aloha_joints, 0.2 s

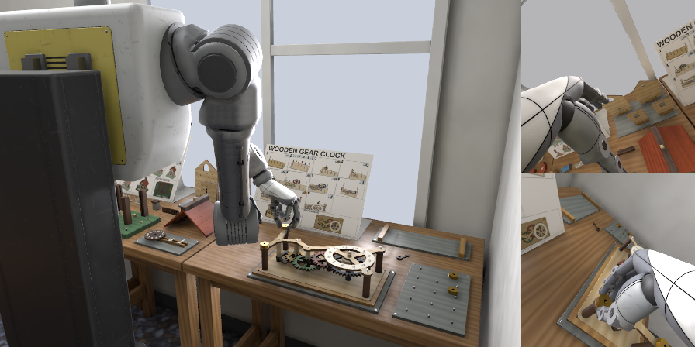R joints 18 -5 -19 83 -34 -116 109, 539 -209 96, 0 0 -100, -10 -100 0, 16, tips 16 34 134, 26 67 135, 7 66 135, -11 46 60. L joints 80 66 -88 123 47 -66 88, 649 203 370, 0 0 -100, -100 0 0, 104, tips 9 10 133, 25 -112 135, 7 -113 135, -11 -113 131. Torso joints 910. Base. Camera -565 -525 607, 90 32 -29, 33 -94 -2
[1.390, 1.157, -1.540, 2.144, 0.814, -1.145, 1.529, 1.00, 0.009, 0.010, 0.133, 0.025, -0.112, 0.135, 0.007, -0.113, 0.135, -0.011, -0.113, 0.131, 0.309, -0.093, -0.323, 1.448, -0.600, -2.021, 1.898, 0.15, 0.016, 0.034, 0.134, 0.026, 0.067, 0.135, 0.007, 0.066, 0.135, -0.011, 0.046, 0.060, 0.910, 0.000, 0.000, 0.000]

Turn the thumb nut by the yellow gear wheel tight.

[1.389, 1.157, -1.540, 2.143, 0.814, -1.144, 1.529, 1.00, 0.009, 0.010, 0.133, 0.025, -0.112, 0.135, 0.006, -0.113, 0.135, -0.011, -0.113, 0.131, 0.309, -0.093, -0.323, 1.448, -0.601, -2.022, 1.897, 0.17, 0.016, 0.033, 0.134, 0.026, 0.068, 0.135, 0.008, 0.067, 0.135, -0.011, 0.046, 0.060, 0.910, 0.000, 0.000, 0.000]
